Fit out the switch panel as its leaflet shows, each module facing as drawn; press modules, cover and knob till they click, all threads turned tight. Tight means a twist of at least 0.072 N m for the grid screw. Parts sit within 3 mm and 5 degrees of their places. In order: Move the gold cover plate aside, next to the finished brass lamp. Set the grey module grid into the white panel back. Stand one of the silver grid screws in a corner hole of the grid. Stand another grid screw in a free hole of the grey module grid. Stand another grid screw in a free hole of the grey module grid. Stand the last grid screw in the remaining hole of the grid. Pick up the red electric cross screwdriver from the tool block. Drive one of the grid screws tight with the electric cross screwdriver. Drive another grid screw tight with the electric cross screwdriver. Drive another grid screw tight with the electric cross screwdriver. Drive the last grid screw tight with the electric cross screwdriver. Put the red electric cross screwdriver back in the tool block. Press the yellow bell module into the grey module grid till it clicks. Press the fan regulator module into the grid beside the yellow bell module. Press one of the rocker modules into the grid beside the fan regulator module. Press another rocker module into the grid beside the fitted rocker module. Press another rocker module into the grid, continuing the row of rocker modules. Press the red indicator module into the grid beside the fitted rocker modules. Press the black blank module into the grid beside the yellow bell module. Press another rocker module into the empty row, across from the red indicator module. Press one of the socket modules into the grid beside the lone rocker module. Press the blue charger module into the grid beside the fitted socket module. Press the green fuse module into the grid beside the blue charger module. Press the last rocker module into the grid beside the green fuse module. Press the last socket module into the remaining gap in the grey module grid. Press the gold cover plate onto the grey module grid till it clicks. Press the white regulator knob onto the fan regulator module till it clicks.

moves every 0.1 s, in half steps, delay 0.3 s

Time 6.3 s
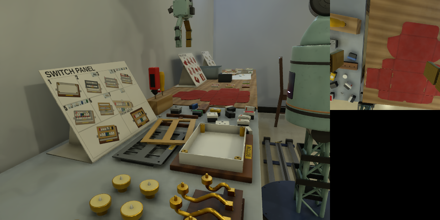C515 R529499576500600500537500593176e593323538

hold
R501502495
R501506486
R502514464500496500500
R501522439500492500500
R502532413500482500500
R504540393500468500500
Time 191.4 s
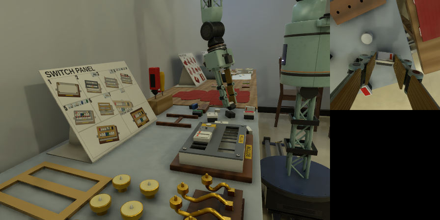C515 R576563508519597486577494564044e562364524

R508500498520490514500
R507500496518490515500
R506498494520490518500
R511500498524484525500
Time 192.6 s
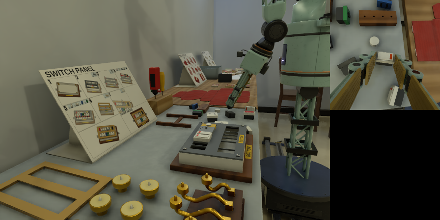C515 R580562505455584530550495587044e601376459

R506504499503492512500
hold
hold
hold
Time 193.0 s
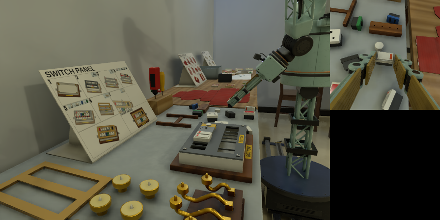C515 R582562504435571526538500593044e610391446

hold
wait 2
R499500503
hold
hold
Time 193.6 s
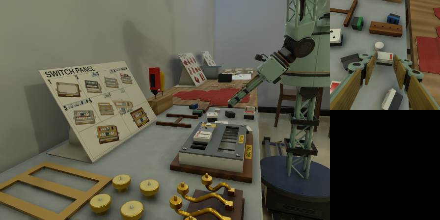C515 R582562504434571526537500593044e611393445

hold
R500512500
R500526500
R500528500501500502500
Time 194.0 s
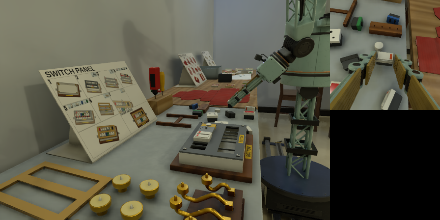C515 R582562505435571526537500593044e611393445

R500522500500500500512
R500512500
hold
hold
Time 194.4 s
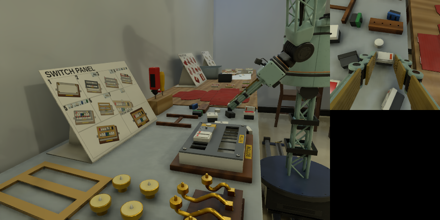C515 R582567505434570527538500593044e611398444

R502498499
R500486500
R500472500499500498500
R497470502492500482500
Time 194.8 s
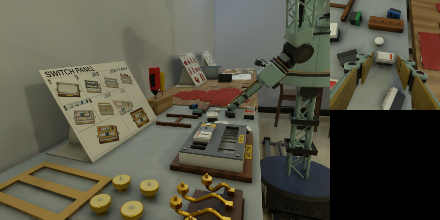C515 R582568505435571527538500593056e610400444

R494476501486500464500
R490480506483500455500
R491484505481500451500
R490486503480500449500
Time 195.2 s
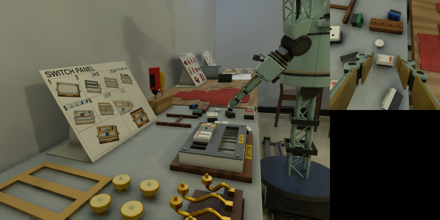C515 R582563505440576524537500593056e608391448

R489488504479500452500
R489490504482500457500
R487494505482500462500
R487494505483500463500
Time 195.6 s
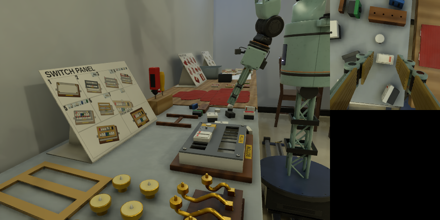C515 R580560505468594514538499593056e591367474

R489496504484500470500
R489500504490500478500
R491508505
R494514506497500495500
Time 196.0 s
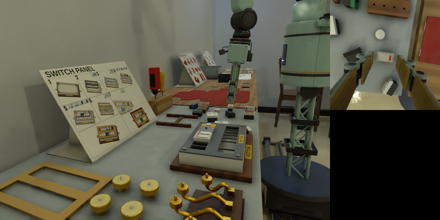C515 R578558506495600503538500593056e577356501

R497514502
hold
hold
hold
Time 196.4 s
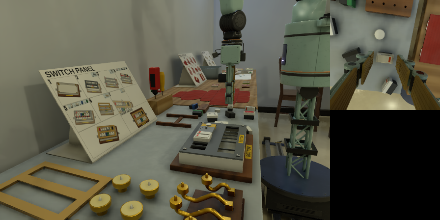C515 R576560507500600500538500593056e573358505

R500512500
R501522502
R501524502
R500518500500500500479
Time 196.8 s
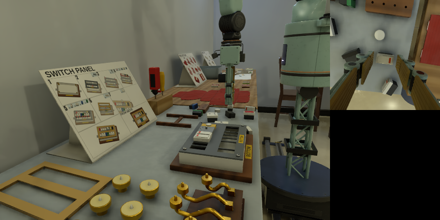C515 R576561507500600500538500593056e573358505

hold
R500504500
hold
hold
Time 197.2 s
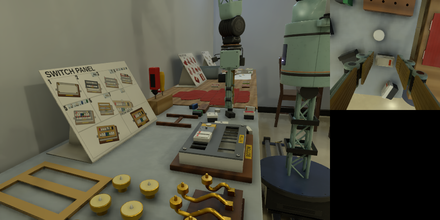C515 R576565507500600500538500593055e571362505

hold
R500498500
R500490500
R499480498
R493460483500498500500
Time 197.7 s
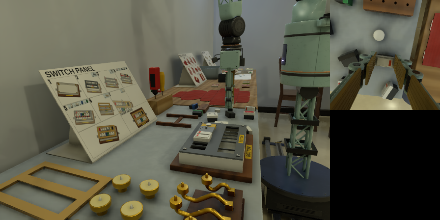C515 R576565507500600500538500593043e571363505

R483446463500494500500
R471450431502482499500
R456464405500472500500
R447478387500462500500
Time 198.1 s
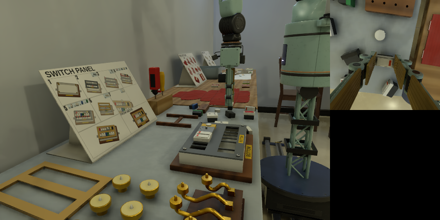C515 R576561506500600500537500593043e574358505

R446482385500454500500
R447486383497450502500
R448488384497452502500
R448486384495452503500
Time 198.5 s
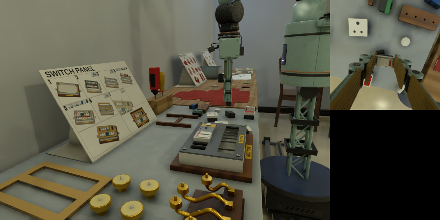C515 R566552485501600501514498599043e584351494

R448486384495452503500
R448488384497452502500
R446490385497452502500
R446488385495450503500
